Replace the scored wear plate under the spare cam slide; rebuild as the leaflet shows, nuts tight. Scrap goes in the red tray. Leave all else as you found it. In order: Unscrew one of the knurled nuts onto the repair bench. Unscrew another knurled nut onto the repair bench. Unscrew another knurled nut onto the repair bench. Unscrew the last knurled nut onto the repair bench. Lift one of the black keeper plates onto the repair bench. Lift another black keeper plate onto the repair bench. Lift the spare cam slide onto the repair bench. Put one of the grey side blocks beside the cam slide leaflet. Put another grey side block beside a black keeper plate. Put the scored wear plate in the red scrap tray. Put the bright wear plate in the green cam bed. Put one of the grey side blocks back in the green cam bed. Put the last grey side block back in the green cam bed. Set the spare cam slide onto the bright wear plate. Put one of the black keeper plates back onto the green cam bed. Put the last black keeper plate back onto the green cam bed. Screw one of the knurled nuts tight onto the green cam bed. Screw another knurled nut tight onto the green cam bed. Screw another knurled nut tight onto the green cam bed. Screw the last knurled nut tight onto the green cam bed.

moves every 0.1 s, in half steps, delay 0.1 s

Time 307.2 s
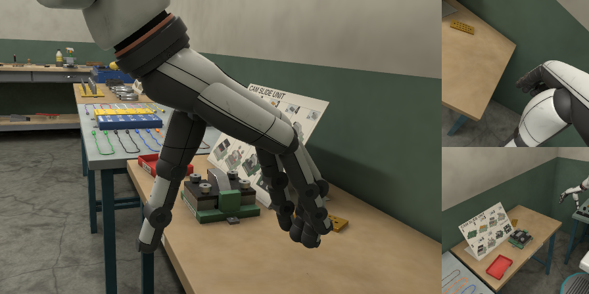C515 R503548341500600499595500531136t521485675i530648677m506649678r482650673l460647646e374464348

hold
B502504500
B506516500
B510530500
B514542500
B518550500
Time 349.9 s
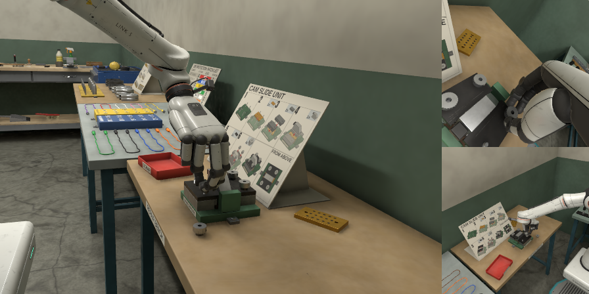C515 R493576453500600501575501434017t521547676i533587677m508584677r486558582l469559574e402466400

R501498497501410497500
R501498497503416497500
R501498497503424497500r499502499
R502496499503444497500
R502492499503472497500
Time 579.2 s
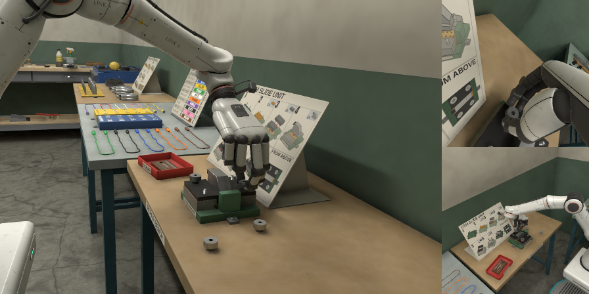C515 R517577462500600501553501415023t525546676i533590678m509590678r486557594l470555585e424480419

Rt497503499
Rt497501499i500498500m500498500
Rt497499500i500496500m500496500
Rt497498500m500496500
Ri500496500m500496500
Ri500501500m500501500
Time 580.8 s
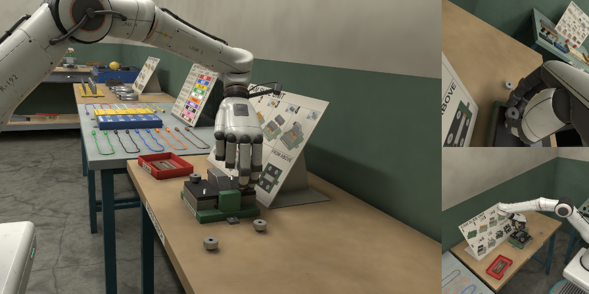C515 R517577462501600501506501400017t518546676i534583677m509586678r486558583l470558575e433490426

hold
R497498497501500502500t508521493r499502498l500501498
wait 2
Rt506516496i498494498m500491497r500501499
R498496496t502505499i499498499m500497499
Rt500499500i500501500m500501500r500499500
R497494497t500499500i500501500
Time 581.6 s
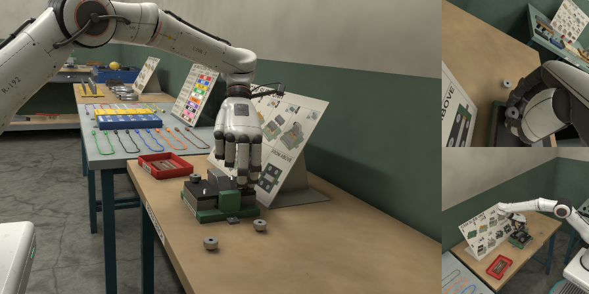C515 R517577462500600501504501400018t519546676i534584678m508586678r486560580l469559572e435492427

R497480499t500499500i500501500m500502500
R499464498t500499500i500502500m500502500
R498458496t500495500i500507500m500506500r500500502l500499502
R496462491500498500500t501493500i500510500m500507500r500497504
R491474475500492500500t502494500m501506500r500499508l501498507
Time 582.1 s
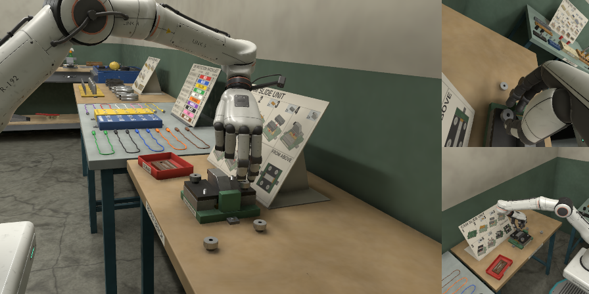C515 R517570462500600501504501400028t519542676i534590678m508591678r486558582l469558574e433490426

R483484457500484500500i499504500r500499506l501499505
R474492435498476501500r500499505
R467496420497472499500r500500503l500500502
R466506419500472500500r500500503l500500502
R470516428500476500500r500500503l500500502
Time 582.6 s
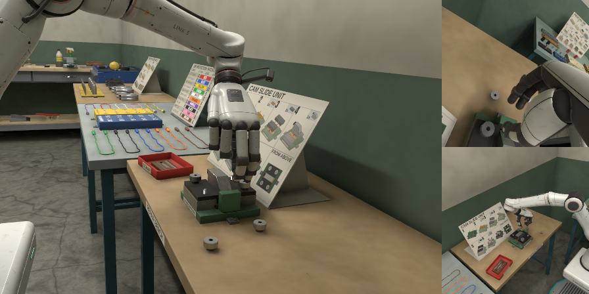C515 R511568447500600501524501403037t521537676i533596678m509596678r486556590l469557580e420475411

R469526424497474499500r500500503l500500502
R465534415497470499500r500501502l500500502
R462536410497470499500
R463538411498470501500l501499501
R470530428500474500500l501499501
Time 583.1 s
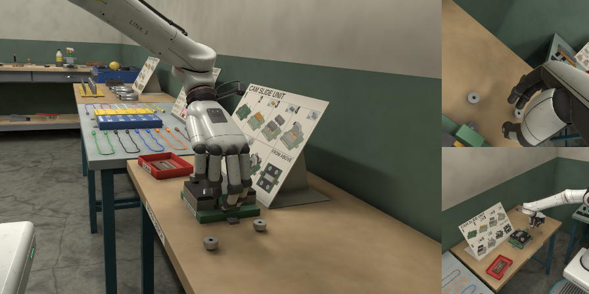C515 R502577425500600500550501413037t521537676i533596678m509596678r486557594l469557583e405466396

R478526446499482498500l501499501
R487524466497490499500
R494526485497496499500l500500501
R498516496
hold
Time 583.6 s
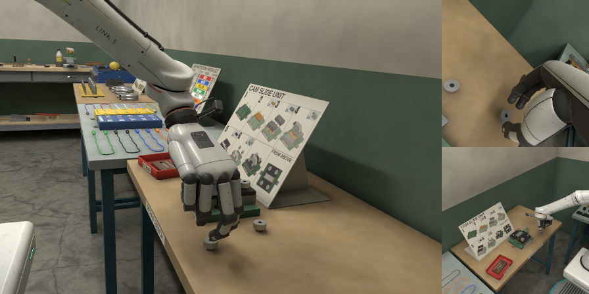C515 R498584415500600500561500420037t521537676i533596678m509596678r486557594l470556584e400464392

hold
R499512498
R499524498
R501530497
R502526499
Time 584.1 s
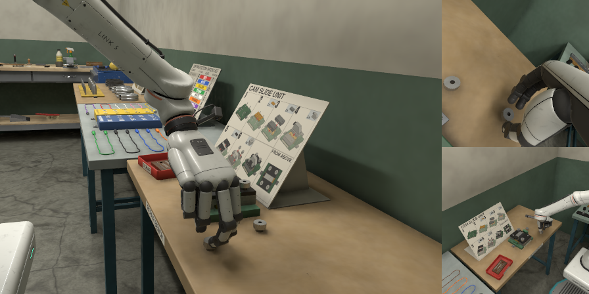C515 R498588415500600500560500420038t521537676i533596678m509596678r486557594l470556585e402465393

R499516498
hold
hold
hold
Rt501502500i500498500m500497500
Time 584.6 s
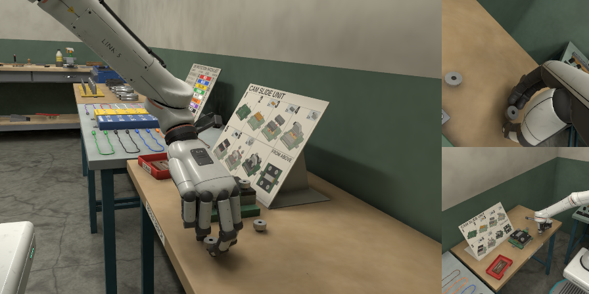C515 R498591415500600500560500420038t521537676i533596678m509596678r486557594l470556585e404465394

Rt501504500i500496500m500495500
Rm500495500
Rt500503500i500496500m500495500
Rt500503500i500496500m500495500
Rt500503500i500496500m500495500
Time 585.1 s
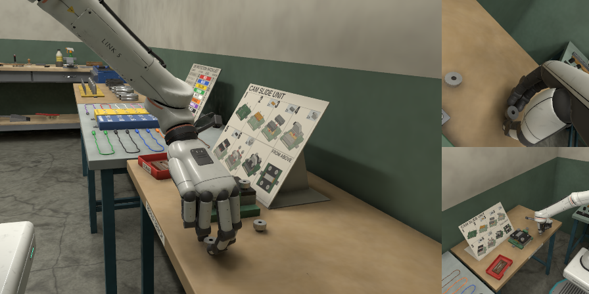C515 R498591415500600500560500420026t522542676i533590678m509588678r486557594l470556585e404465394

Rt500503500i500496500m500495500
Rt500503500i500496500m500495500
Rt500499500i500496500m500500499
Ri500501500m500499499
Rt500507498i500498499m500496498r500500499l501500499
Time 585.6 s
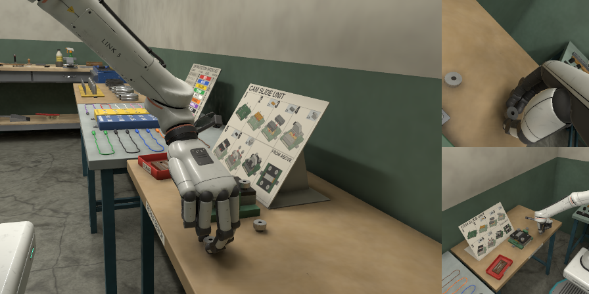C515 R498591415500600500560500420021t522543676i534586678m509585678r486557594l470556585e404465394

Rt501513497i499496498m500494498r500500496l501500496
Rt500508498i499497499m500496499
R500494500t500508498i499496499m500495498r500500496l501501496
R500488500t500509498i499495499m500494498r500500496l501501496
R499482498t500510498r500500496
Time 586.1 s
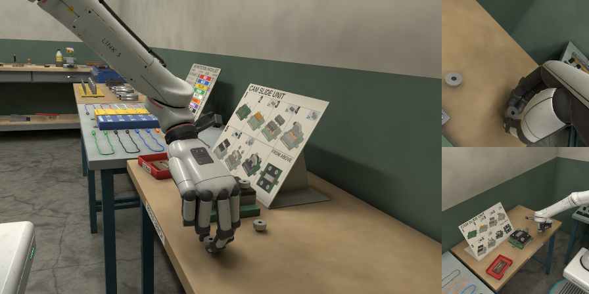C515 R499591415500600500560500420018t522545676i533586678m509584678r486557589l470556580e404465394

R499478498m499494498r500501496l500501497
R499484498t500511497r499501496l500501497
Rr499501496l500501497
Rr499501496l500501497
hold
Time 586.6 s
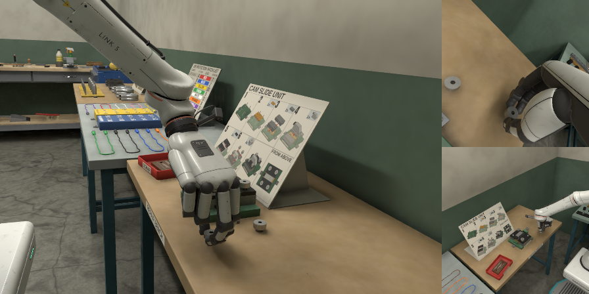C515 R499587415500600500560500420018t522545676i533586678m508583678r486558582l470558574e402465393

R498498501r500502498l500501498
R498490514500494500500
R497480532500488500500
R493466553500480500500r499502499
R489458570502474499500
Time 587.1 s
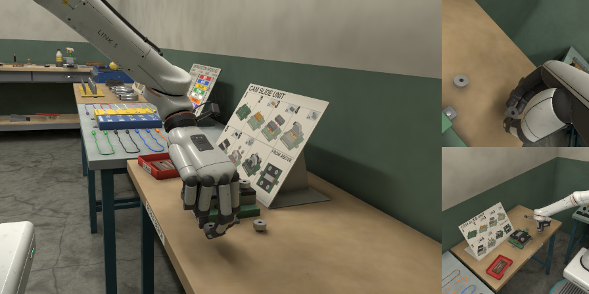C515 R498583422500600499567500426018t522546676i533586678m508583678r486560580l469559572e400464393

R489454579502470499500m500493497
R491452583503470501500t500512497i499494498
R492452580503470501500t500514496i499493498m500492496
R490454577503470501500t500515496m500491496
R490460566503474501500t500516495i499492497
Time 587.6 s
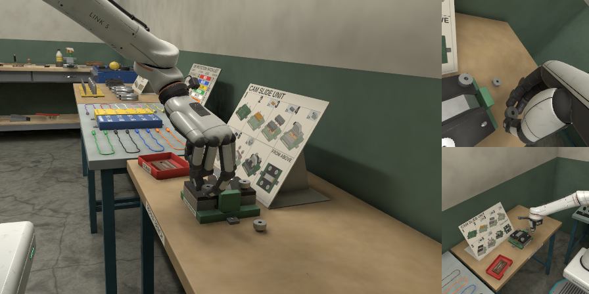C515 R495571444501600500585499447017t522546676i533585678m509583677r485561579l469559572e396464392

R494470551503480501500i499492498
R496492530503488501500
R499512512
R499528503
R499532498
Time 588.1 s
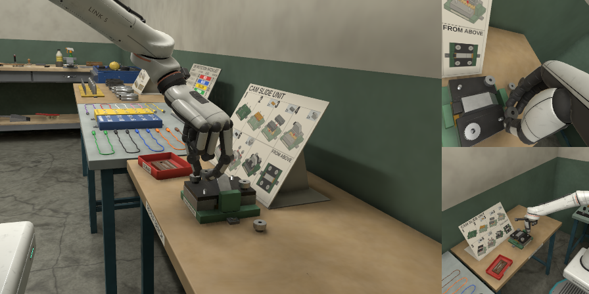C515 R494571452500600500590500456017t521546676i534585678m509583678r485561579l469559572e397464394

R499522498
hold
hold
Rt500511497i499496498m499493497
R498500496
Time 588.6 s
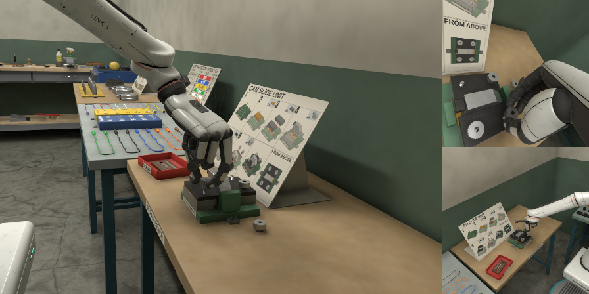C515 R494574453500600501590500456017t521546676i534585678m509583678r485561579l469559572e397464395

R499504498
R497508499i499495499
R497510499
R499510498
R499506498
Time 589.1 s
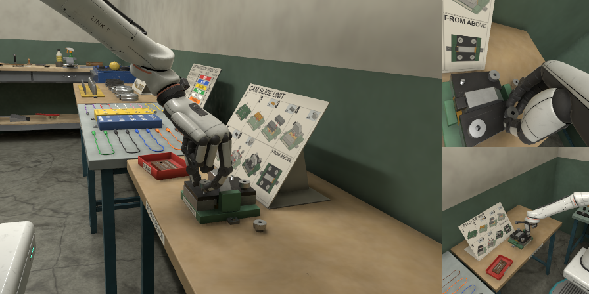C515 R494576453500600501590500456017t522546676i534585678m508583677r485561579l469559572e398464395

hold
Rt500512497i499495498
Rt500511497m500494498
R498500496500506500500t500512497
R501500497498542501500t500511497
R501498497498580501500t500513496m500493497
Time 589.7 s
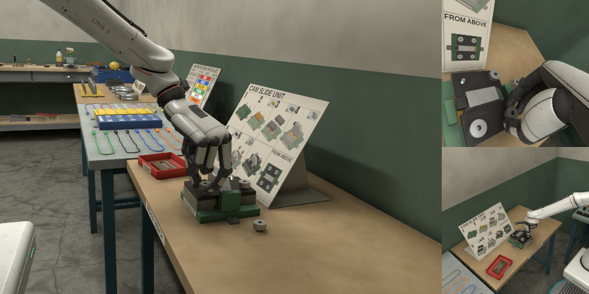C515 R494576453500600501587500451017t522545676i534585677m508582677r485561579l469559572e401465399

R499500498498596501500t500515496i499494498m500493497
R499500498499600503500t501517495i499493498m500492497
R499498498499600503500
R501498497499600503500
R501498497499600503500i498494498
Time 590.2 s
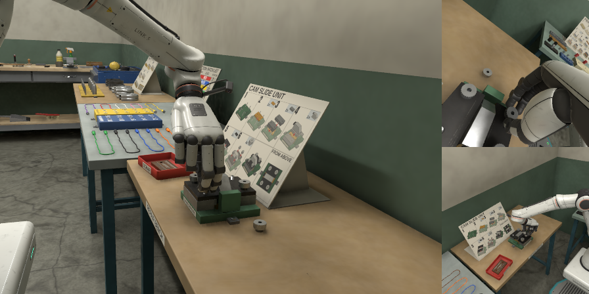C515 R494576453500600500515500401017t521545676i534584677m509582678r485561579l469559572e418476416

R501498497501594502500
R499498498501560502500
hold
R499498498
Rt501514496i499495498m500493496
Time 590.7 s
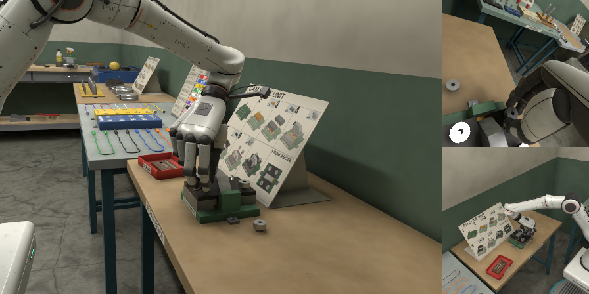C515 R494577453500600500461500408017t521545676i534584677m509582678r485561579l469559572e428482420

Rt501509498i499497499m500496498
Rt500503500i500499500m500498500
Rt500499500i500501500m500500501
Rt500499500m500501500
R501500497500496500500t500498499i500502499m500502499
R501500497500468500500t500498500i500502500m500502500
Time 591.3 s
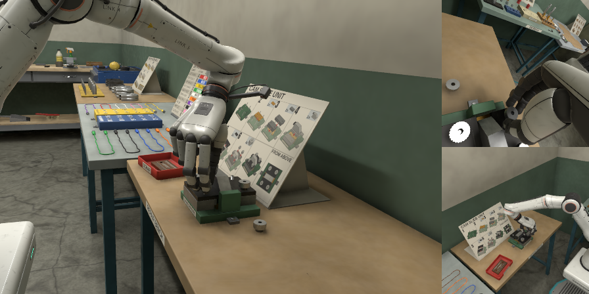C515 R494577453499600500462500407021t521543676i534586677m509584678r485561579l469559572e428482420

R498498496501436497500t500497500i500503500m500503500
R497496497501420497500t500499500m500503500
R495496493501424497500
R482498473499454498500t500501500i500501500m500504500r501498503l500498503
R472496456500486496500r501498506l500498505
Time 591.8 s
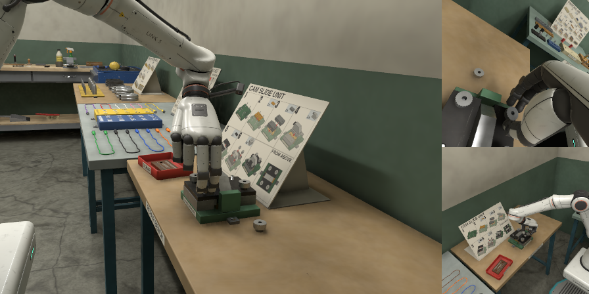C515 R492577451500600500520500402028t521539677i534589677m509589678r486560580l469559573e414473413

R495496474r501498506l500498505
R527496501t501506499m500501500r500499503l500500502
R545498508r500500501l501500501
R544498505t509507500r499500501l501500501
R522498525t511512499
